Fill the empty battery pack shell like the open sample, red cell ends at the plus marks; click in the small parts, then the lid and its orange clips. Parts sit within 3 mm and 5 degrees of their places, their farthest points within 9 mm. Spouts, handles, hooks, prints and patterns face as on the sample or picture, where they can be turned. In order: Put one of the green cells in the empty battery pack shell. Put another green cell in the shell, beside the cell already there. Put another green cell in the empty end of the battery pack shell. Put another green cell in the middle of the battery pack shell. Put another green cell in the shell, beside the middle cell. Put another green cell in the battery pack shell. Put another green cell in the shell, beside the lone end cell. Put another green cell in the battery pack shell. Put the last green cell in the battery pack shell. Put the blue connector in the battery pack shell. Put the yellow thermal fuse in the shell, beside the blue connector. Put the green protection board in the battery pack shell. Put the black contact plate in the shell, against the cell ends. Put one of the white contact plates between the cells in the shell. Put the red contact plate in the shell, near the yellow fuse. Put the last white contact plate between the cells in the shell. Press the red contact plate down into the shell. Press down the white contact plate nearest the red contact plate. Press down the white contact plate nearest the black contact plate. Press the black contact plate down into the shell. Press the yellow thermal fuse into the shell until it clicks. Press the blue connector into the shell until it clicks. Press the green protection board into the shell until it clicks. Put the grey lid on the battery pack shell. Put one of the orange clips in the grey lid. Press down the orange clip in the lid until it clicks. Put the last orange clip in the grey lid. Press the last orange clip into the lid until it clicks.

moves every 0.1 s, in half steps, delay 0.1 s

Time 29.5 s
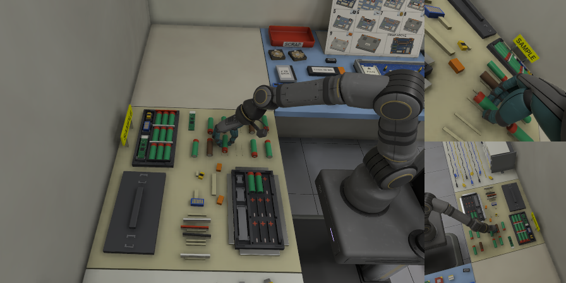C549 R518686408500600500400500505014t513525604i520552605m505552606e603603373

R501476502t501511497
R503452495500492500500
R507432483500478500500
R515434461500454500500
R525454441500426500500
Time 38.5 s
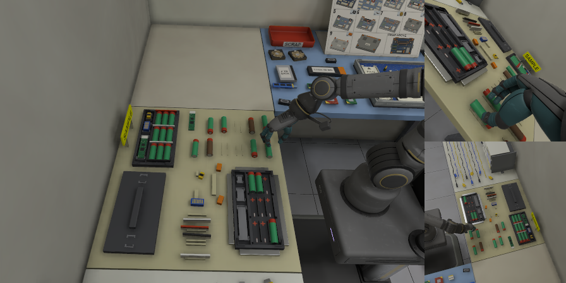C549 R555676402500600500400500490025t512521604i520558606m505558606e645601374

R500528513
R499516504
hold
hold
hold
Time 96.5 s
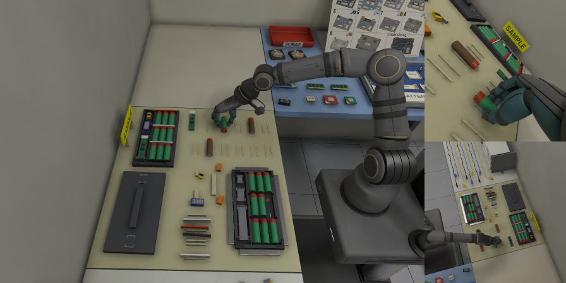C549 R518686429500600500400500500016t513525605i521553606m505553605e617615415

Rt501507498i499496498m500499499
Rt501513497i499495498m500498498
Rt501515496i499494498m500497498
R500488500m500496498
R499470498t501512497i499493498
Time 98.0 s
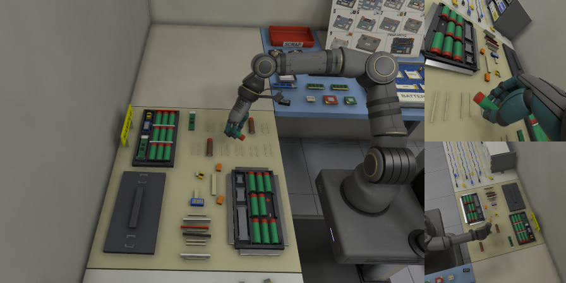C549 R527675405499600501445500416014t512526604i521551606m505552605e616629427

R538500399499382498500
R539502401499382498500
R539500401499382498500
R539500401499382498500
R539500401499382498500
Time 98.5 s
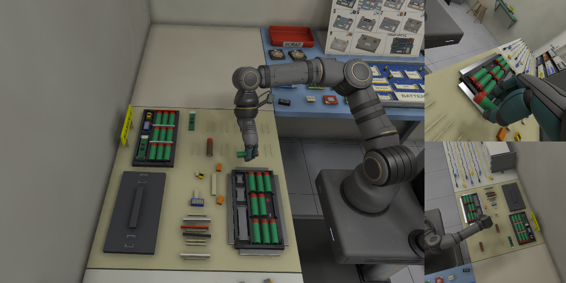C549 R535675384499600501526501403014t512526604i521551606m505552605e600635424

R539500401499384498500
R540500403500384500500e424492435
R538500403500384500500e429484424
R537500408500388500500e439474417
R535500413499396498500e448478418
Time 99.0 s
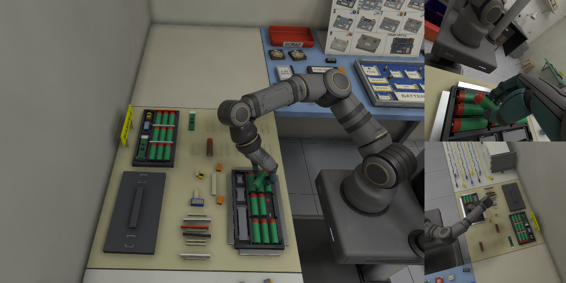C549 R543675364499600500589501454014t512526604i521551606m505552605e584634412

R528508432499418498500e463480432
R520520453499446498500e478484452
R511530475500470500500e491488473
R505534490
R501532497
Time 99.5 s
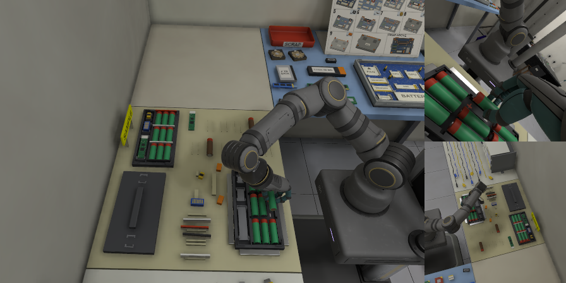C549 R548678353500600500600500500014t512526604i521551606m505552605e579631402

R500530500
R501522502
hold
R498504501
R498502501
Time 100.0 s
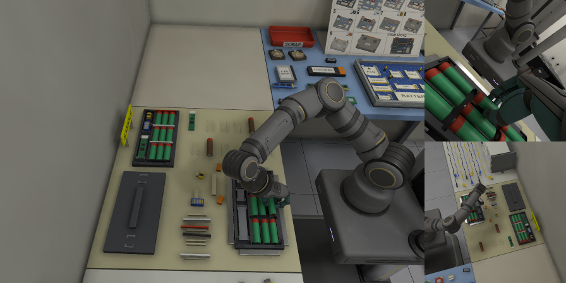C549 R548683352500600500600500501013t512526604i521552606m505553605e579632402

hold
hold
hold
hold
hold
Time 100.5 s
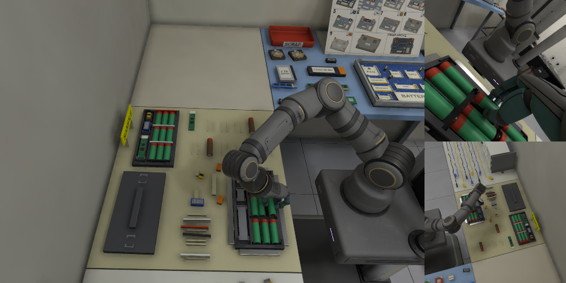C549 R548683352500600500600500500013t512526604i521552606m505553605e579632402

hold
hold
hold
hold
hold
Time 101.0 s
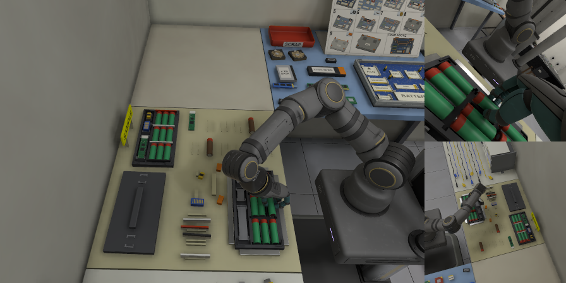C549 R548683352500600500600500500013t512526604i521552606m505553605e579632402

hold
hold
hold
hold
hold
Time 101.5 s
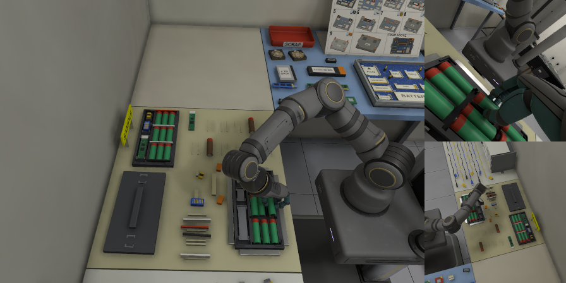C549 R548683352500600500600500500013t512526604i521552606m505553605e579632402

hold
hold
hold
hold
hold
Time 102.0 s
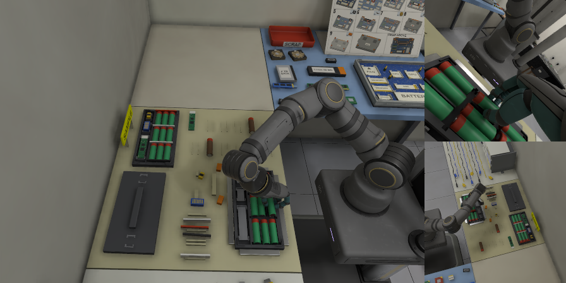C549 R548683352500600500600500500013t512526604i521552606m505553605e579632402

hold
hold
hold
hold
hold
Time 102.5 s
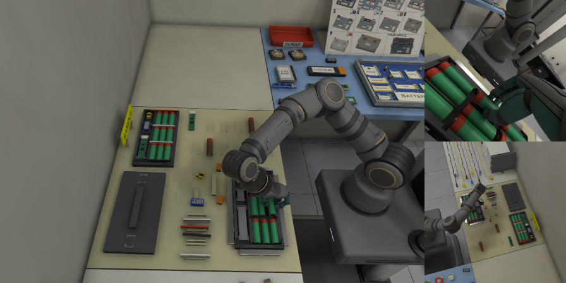C549 R548683352500600500600500500013t512526604i521552606m505553605e579632402

hold
hold
hold
hold
Rt503511497i498492498m500494498
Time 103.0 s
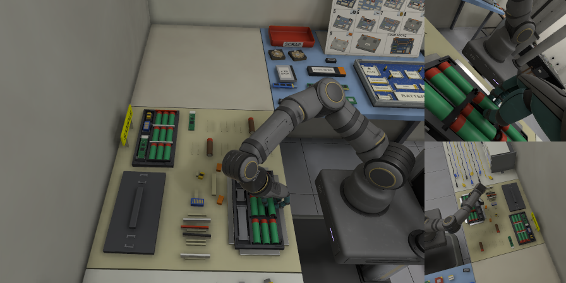C549 R548683352500600500600500500013t512526604i521552606m505553605e579632402

hold
hold
hold
hold
hold
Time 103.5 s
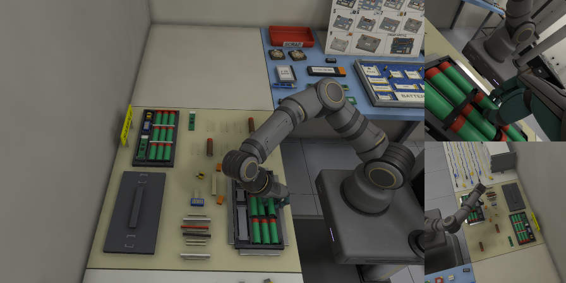C549 R548683352500600500600500500013t513526605i520552606m505552605e579632402

hold
hold
hold
hold
hold
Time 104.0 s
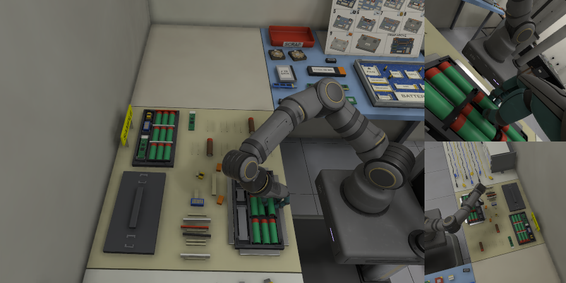C549 R548683352500600500600500500013t513526605i520552606m505552605e579632402

hold
hold
hold
Rt501511497m500495498
hold
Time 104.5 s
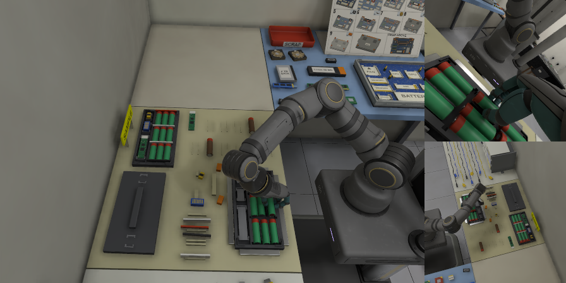C549 R548683352500600500600500500013t513526605i520552606m505552605e579632402

hold
hold
hold
hold
hold
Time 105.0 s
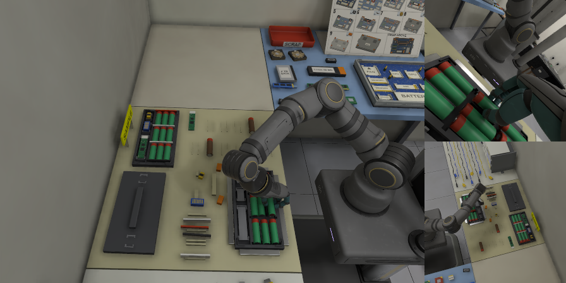C549 R548683352500600500600500500013t513526605i520551606m506552605e579632402

hold
hold
hold
hold
hold
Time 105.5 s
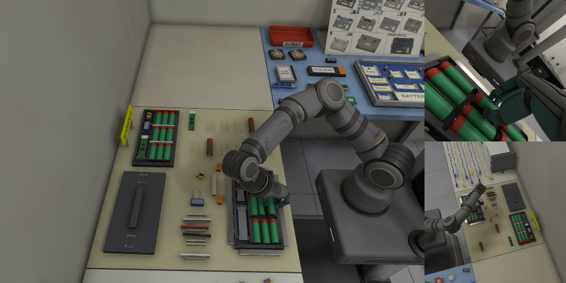C549 R548683352500600500600500500013t513526605i520551606m506552605e579632402

hold
hold
Rt500507499i499495499m500497499
Rt500501500i500499500m500499500
Rt500499500i500501500m500501500
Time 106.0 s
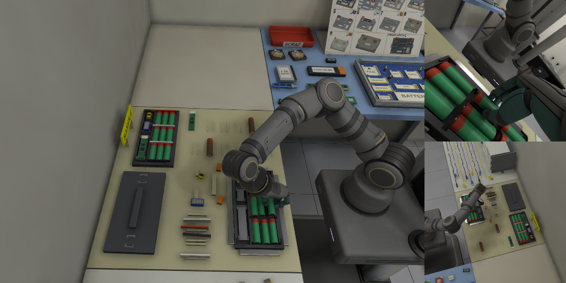C549 R548683352500600500600500500014t513526605i520552606m506552605e579632402

Rt500498500i500501500m500502500
Rt500498500i500502500
Rt500497500i500503500m500502500
Rt500495500i500506499m500504500
Rt500494500i500504499m500503500
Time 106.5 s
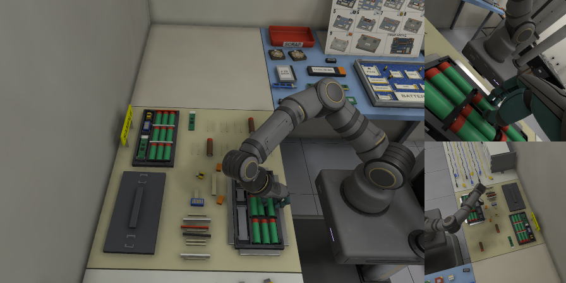C549 R548683352500600500600500500018t513524605i520554606m506555605e579632402

Rt500494500
Rt500494500
R498494501t500493500
R498478501i500499500
R498452501t500493501
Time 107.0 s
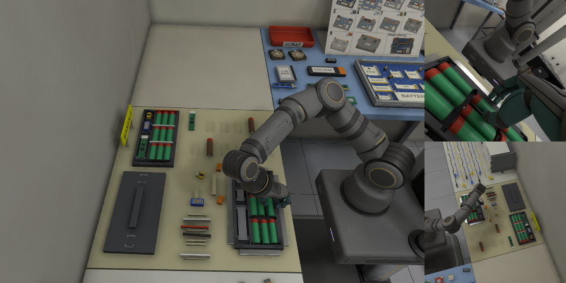C549 R548683352500600500600500500023t513523604i520558605m506557605e579632402

R498422501t500494501
R500408500t500501501e515464480
R500416500t500504500e524448471
R500436500t500505500e529444465
Re522458472
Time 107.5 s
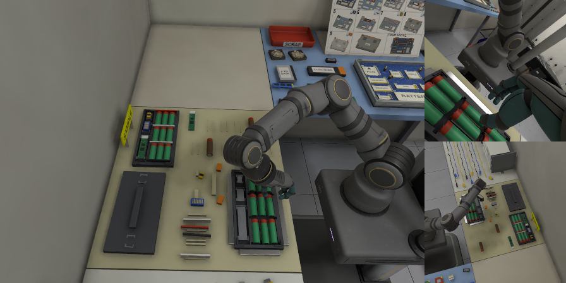C549 R548668352500600500600500500026t513519605i520557605m506557605e582624398

R501482502
hold
hold
hold
hold
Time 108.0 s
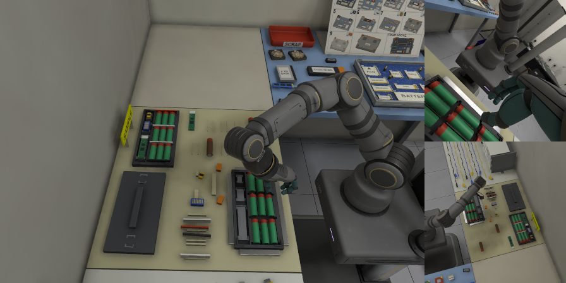C549 R548665352500600500600500500024t513521605i520557605m506557605e584621396

hold
hold
R497494503501504502500
R496484508499508504500
R494472515499516509500
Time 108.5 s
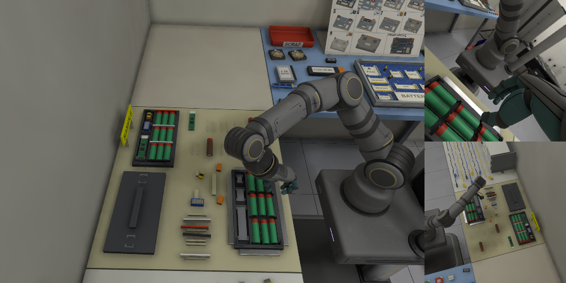C549 R548665352500600500600500500024t513521605i520557605m506557605e584621396

R492458521498524513500
R490442528497534518500
R492428534497542524500
R494416538499548528500
R498406539499554530500
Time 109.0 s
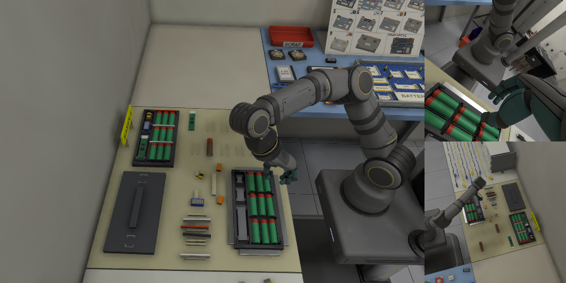C549 R546656357490599500598510482024t513521605i520557605m506557605e591617399

R499400536500558532500
R504396532502564531500e586452480
R506394525502568533500e587450465
R509396514504570532500e586452449
R506402500506568532500e577458435
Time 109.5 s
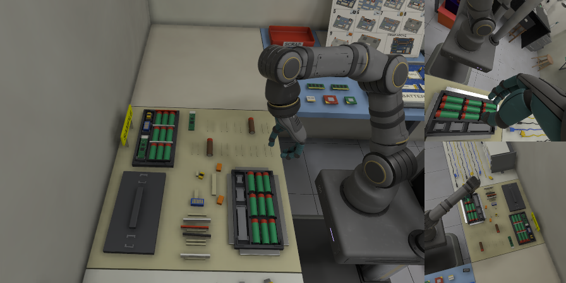C549 R546635364469595509577530444024t513521605i520557605m506557605e607607397

R501414485508566531500e564464420
R492428469509562529500e548472409
R480446452510556524500e528480398
R465466440511548520500e503488394
R450490430509540514500e480498395
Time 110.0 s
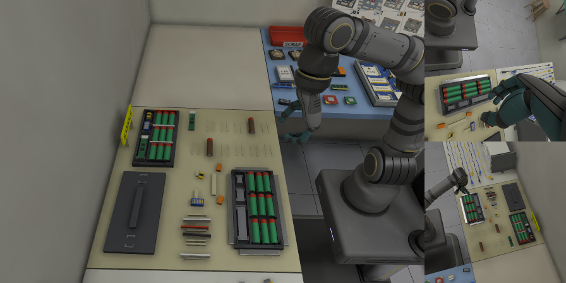C549 R545617361459586531536547420024t513521605i520557605m506557605e620600381

R432518428509532508500e457510402
R419546432504526501500e437520416
R407570440499522492500e419530432
R401590455493518485500e406538451
R399604468486516482500e398544472
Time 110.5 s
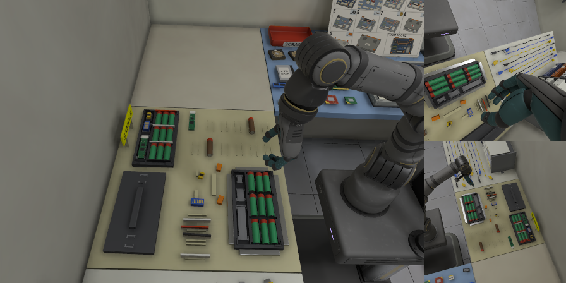C549 R531623346465582545514552416024t513521605i520557605m506557605e607603359

R400612484479516480500e399550493
R408614501474516479500e401552512
R415610515468518479500e406554527
R423602527466518480500e414554541
R432592535462520481500e424554550
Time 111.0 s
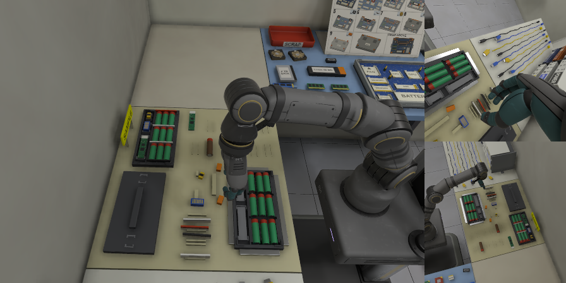C549 R514643343481591537511539409024t513521605i520557605m506557605e591612359

R442580540463520483500e436550555
R449566542464520487500e449548555
R457552542465518490500e458542552
R464540539470516493500e469536546
R474530536475514494500e477530539
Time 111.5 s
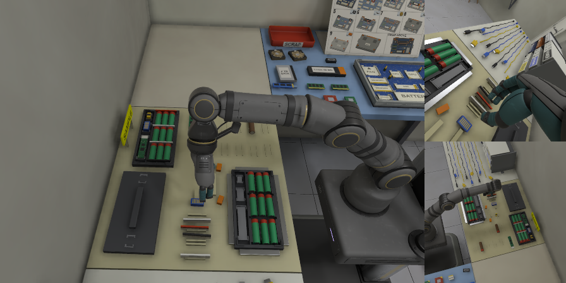C549 R502660350496599514501514401024t513521605i520557605m506557605e577622370

R480522530482510495500e483522531
R487514519487508498500e490514522
R493506511e496506512
hold
hold
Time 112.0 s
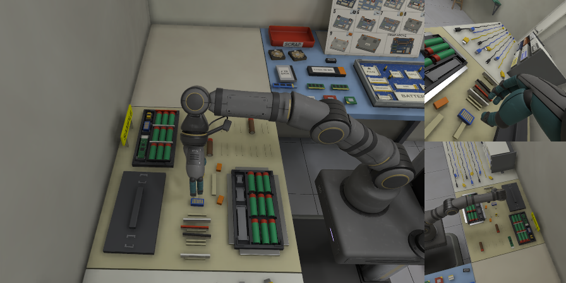C549 R498665354500600500494500400024t513521605i520557605m506557605e574627376

hold
hold
hold
hold
hold
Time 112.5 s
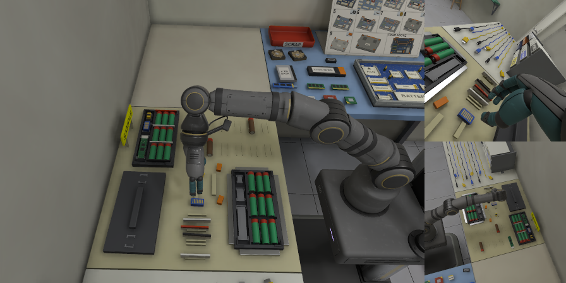C549 R498665355500600500494500400024t513521605i520557605m506557605e574627376

hold
hold
hold
hold
R501502502
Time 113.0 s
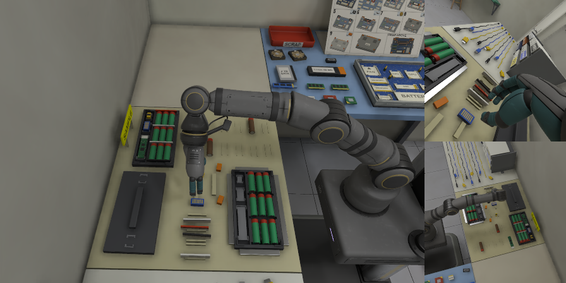C549 R498665355500600500494500400024t513521605i520557605m506557605e574627376

R499514504i500501500m500501500
R499530509500498500500
R498554513
R499572515499496498500
R499570511
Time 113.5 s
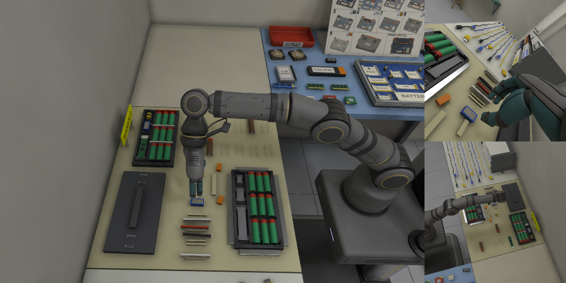C549 R498669356500600500494500400025t513521605i520558605m506558605e574627376

R500558506
R501534504
hold
R501504502
hold
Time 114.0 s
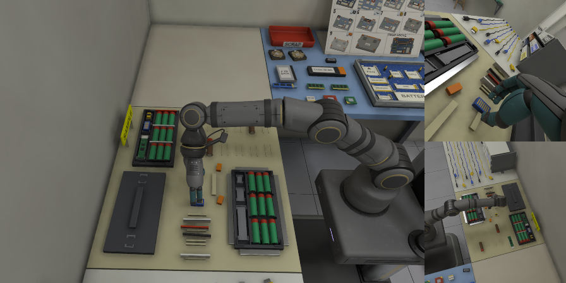C549 R498680357501600500496500400025t513521605i520558605m506558605e573628377

hold
hold
hold
hold
hold
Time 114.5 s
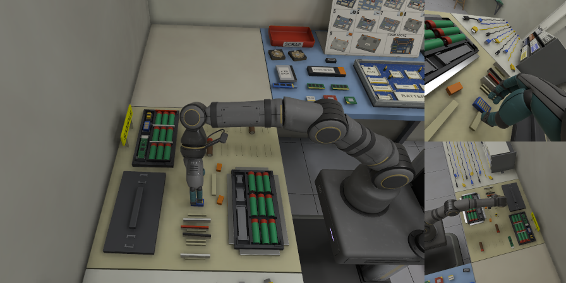C549 R498680357501600500496500400025t513521605i520558605m506558605e573628377

hold
R497502490492500501500t500501500i500498500m500498500
R495504478482500502500
R492510469475500502500
R493514465473500502500
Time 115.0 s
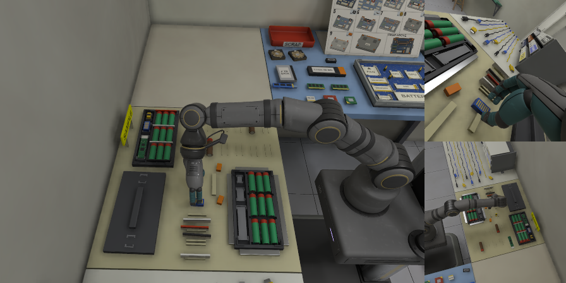C549 R497680356500600496496496400023t513521605i520557605m506557605e573629378

R494518475480500502500
R498518486
R499514496
hold
hold
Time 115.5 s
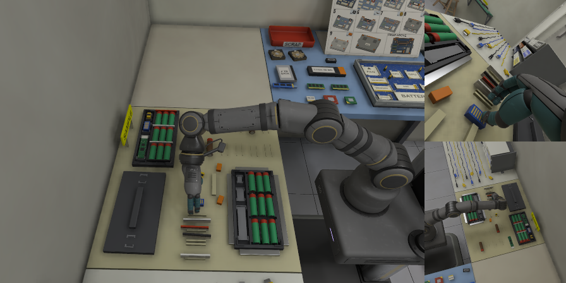C549 R496683350499599484496484401022t513522605i520556605m506556605e572630379

hold
hold
R510502499
R521502499
R523502499
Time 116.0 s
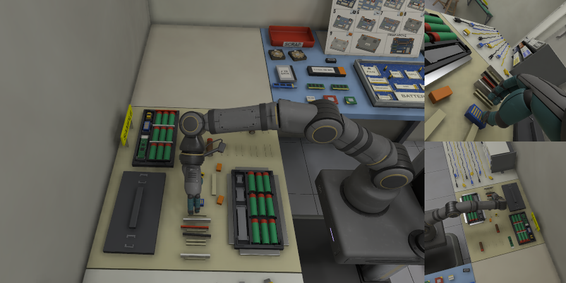C549 R497683350499599484496484401022t512522604i520556605m506556605e573629379

hold
R506494500
R501488502502500499500
R502484514510500499500
R504482526519500500500
